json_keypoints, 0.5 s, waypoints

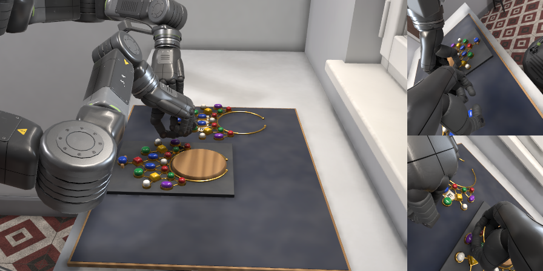R 468 112 31, 0 0 -100, 99 17 0, 0, tips 15 41 106, 19 51 107, 7 45 64, -10 43 57, -22 42 51. L 422 236 46, 0 0 -100, -4 100 0, 7, tips 17 -31 106, 18 -63 108, 6 -43 74, -10 -40 66, -21 -39 60. Base. Camera 556 -702 491, -3 88 -48, 100 4 1
{"right": {"points": [467.5, 112.6, 150.9, 458.1, 110.7, 30.8, 477.9, 114.1, 30.9], "thumb": [15.3, 41.1, 106.1], "index": [19.3, 50.5, 107.5], "middle": [6.8, 45.1, 63.9], "ring": [-10.1, 42.8, 57.1], "little": [-21.9, 41.6, 51.5]}, "left": {"points": [421.5, 235.8, 166.3, 421.1, 249.0, 46.3, 422.2, 222.1, 46.3], "thumb": [17.4, -31.1, 106.5], "index": [17.9, -62.6, 107.7], "middle": [6.3, -43.4, 74.0], "ring": [-10.1, -40.4, 65.8], "little": [-21.5, -38.7, 59.5]}, "base": [0.0, 0.0, 0.000]}

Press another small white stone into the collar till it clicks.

{"right": {"points": [435.1, 111.0, 151.1, 425.8, 109.1, 31.1, 445.5, 112.4, 31.2], "thumb": [17.3, 42.1, 105.1], "index": [20.3, 49.5, 106.5], "middle": [6.8, 43.9, 66.9], "ring": [-10.1, 42.1, 58.7], "little": [-21.1, 41.3, 53.5]}, "left": {"points": [421.4, 235.5, 166.2, 421.0, 249.0, 46.2, 422.0, 221.6, 46.2], "thumb": [17.4, -30.6, 106.3], "index": [18.0, -62.3, 107.5], "middle": [6.3, -43.5, 73.8], "little": [-20.8, -38.8, 59.1]}}
